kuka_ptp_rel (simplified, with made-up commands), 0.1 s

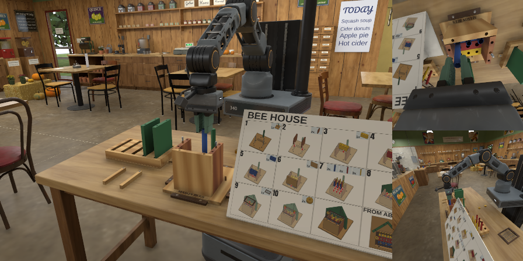R joints -12 49 70 0 61 -2, 620 117 220, 0 0 -100, 23 -97 0, 15. Torso joints 578. Base. Camera 1210 562 468, -74 -59 -33, -62 78 -3

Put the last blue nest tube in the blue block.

PTP_REL {A1 0.00, A2 0.14, A3 0.04, A4 0.00, A5 -0.19, A6 0.00}
GRIP(13.1)
